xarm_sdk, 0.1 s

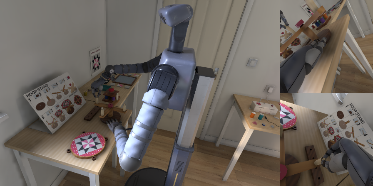R 560 -134 1017, 3 2 -100, 70 71 3, 0, tips 15 38 124, 16 57 125, 7 45 63, -10 43 56, -22 42 51. L 354 -10 825, 18 -25 -95, -54 78 -31, 30, tips 56 -104 74, 27 -144 96, 4 -154 102, -18 -145 98, -40 -124 84. Base. Camera 23 831 1650, 19 -86 -48, -96 -26 8
right.set_servo_cartesian([559.5, -133.7, 1016.8, 178.1, 0.4, 135.3])
right.set_gripper_position(0)
right.move_thumb(14.6, 38.2, 124.0)
right.move_index(16.0, 56.8, 124.9)
right.move_middle(6.8, 44.9, 63.1)
right.move_ring(-10.2, 42.6, 56.1)
right.move_little(-21.8, 41.7, 51.2)
left.set_servo_cartesian([353.9, -10.4, 824.7, -161.7, 0.4, -145.3])
left.set_gripper_position(267)
left.move_thumb(55.8, -103.6, 74.0)
left.move_index(27.2, -143.8, 96.4)
left.move_middle(4.2, -153.7, 101.7)
left.move_ring(-17.9, -144.9, 97.8)
left.move_little(-39.9, -123.7, 84.5)
base.move(0.0, 0.0, 0.0)

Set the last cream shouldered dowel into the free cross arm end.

right.set_servo_cartesian([556.4, -138.6, 997.7, 179.8, 0.1, 135.3])
right.set_gripper_position(5)
right.move_thumb(16.0, 49.2, 120.4)
right.move_index(17.9, 46.1, 121.2)
right.move_middle(6.8, 44.8, 63.4)
right.move_ring(-10.4, 42.7, 56.4)
right.move_little(-21.5, 41.7, 51.2)
left.set_servo_cartesian([353.2, -7.5, 816.3, -164.1, 0.1, -145.3])
left.set_gripper_position(133)
left.move_thumb(56.1, -103.5, 74.1)
left.move_index(26.2, -142.8, 97.4)
left.move_middle(6.0, -139.7, 115.4)
left.move_ring(-18.1, -145.7, 95.9)
left.move_little(-40.1, -124.8, 83.6)
base.move(0.1, 0.0, 0.0)
